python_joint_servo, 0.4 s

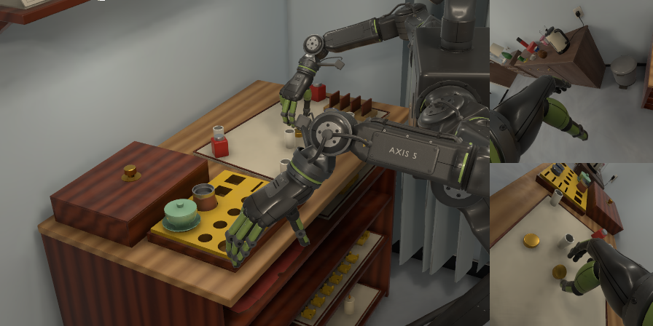R joints 34 83 -51 80 126 -58 -80, 403 -482 862, 2 0 -100, 54 84 1, 50, tips 15 14 124, 24 80 126, 6 79 125, -10 40 66, -21 39 60. L joints 60 113 -47 122 84 -67 41, 341 488 1098, 0 0 -100, -92 -38 0, 96, tips 15 12 123, 21 -106 124, 4 -106 125, -13 -107 122, -28 -104 102. Torso joints 423. Base. Camera 185 1368 1750, 18 -86 -49, -98 -18 -6
right.servo_j([0.586, 1.449, -0.895, 1.390, 2.200, -1.015, -1.392])
right.gripper.move(0.050)
right.move_thumb(0.015, 0.014, 0.124)
right.move_index(0.024, 0.080, 0.126)
right.move_middle(0.006, 0.079, 0.125)
right.move_ring(-0.010, 0.040, 0.066)
right.move_little(-0.021, 0.039, 0.060)
left.servo_j([1.053, 1.966, -0.822, 2.132, 1.470, -1.177, 0.710])
left.gripper.move(0.096)
left.move_thumb(0.015, 0.012, 0.123)
left.move_index(0.021, -0.106, 0.124)
left.move_middle(0.004, -0.106, 0.125)
left.move_ring(-0.013, -0.107, 0.122)
left.move_little(-0.028, -0.104, 0.102)
torso.move(0.423)
base.move(0.000, 0.000, 0.000)

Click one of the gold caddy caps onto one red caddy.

right.servo_j([0.584, 1.438, -0.897, 1.384, 2.193, -1.008, -1.393])
right.gripper.move(0.051)
right.move_ring(-0.010, 0.040, 0.067)
right.move_little(-0.021, 0.039, 0.059)
